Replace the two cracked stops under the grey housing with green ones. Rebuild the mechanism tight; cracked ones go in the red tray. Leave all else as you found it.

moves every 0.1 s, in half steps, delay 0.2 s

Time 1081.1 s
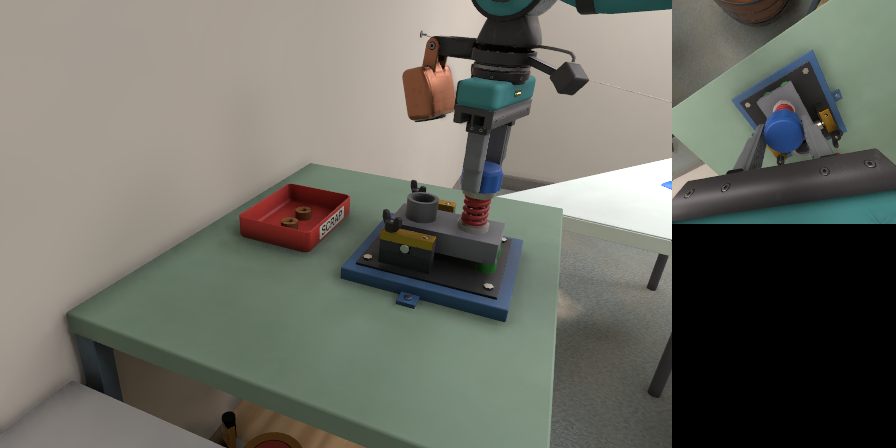C526 R549553394500600500421500439047

R500498500500644500500
R500498500500644500500
R500498500500644500500
R500498500500644500500
R500498500500644500500
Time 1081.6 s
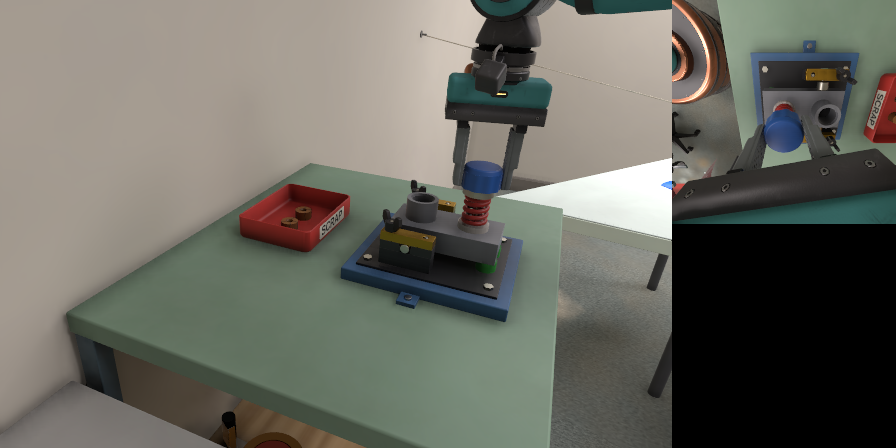C526 R548553394500600500408500539047

R500498500500644500500
R501498498500644500500
R501498498500644500500
R500498498500636500500
R502498498500596500500
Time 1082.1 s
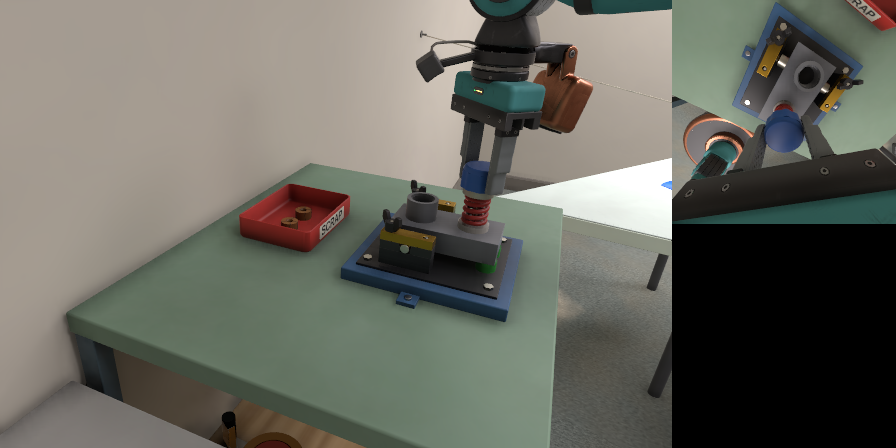C526 R548553394500600500477500597047

R502498498500552500500
hold
hold
hold
R502498499500500500512
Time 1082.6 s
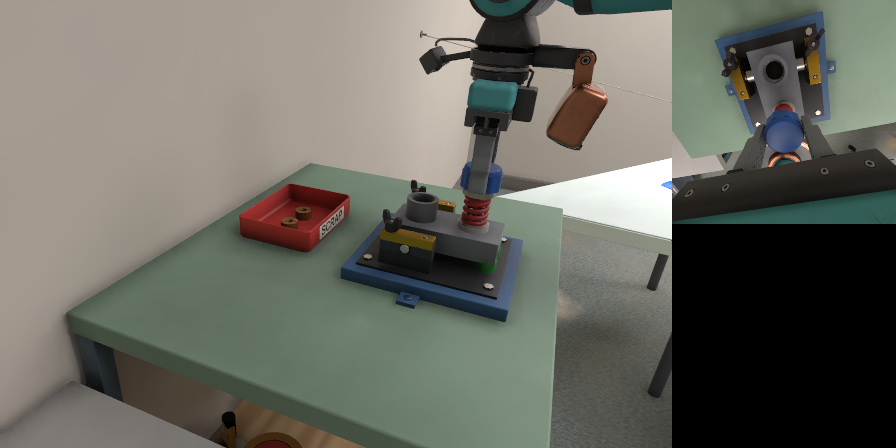C526 R548553394500600500540500592047

hold
hold
hold
R502496499500492500500
R501496497500452500500
R501496497500408500500
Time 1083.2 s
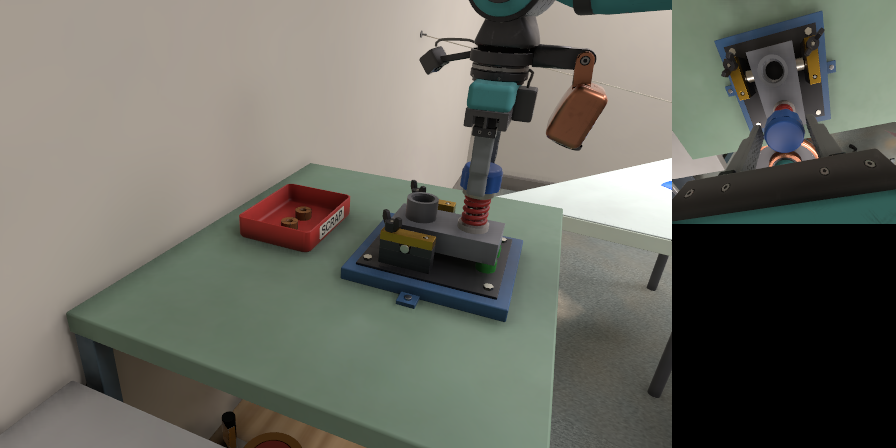C526 R548553394500600500540500592059

R501498497501372502500
R502498500500360502500
R502498500500356500500
R502498500500356500500
R501498498500356500500
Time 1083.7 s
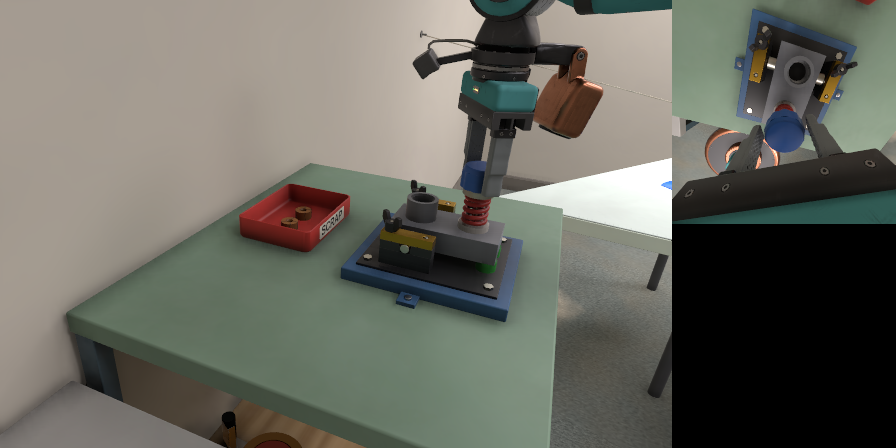C526 R548553394500600500479500598059

R501498498502356501500
R501496499501356501500
R502498499501356502500
R502498499500358500500
R502498500500358500500
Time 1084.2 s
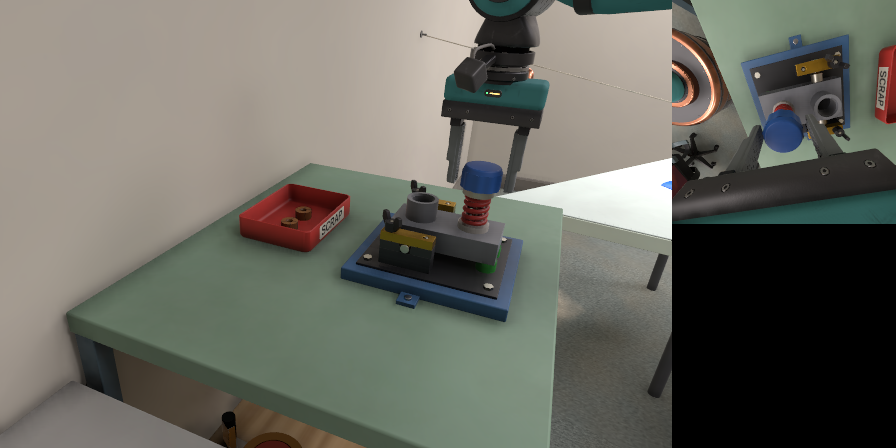C526 R548553394500600500405500531059

R502498498500356500500
R503498499500356500500
R503498499500356500500
R503496500500356500500
R502496499498356501500
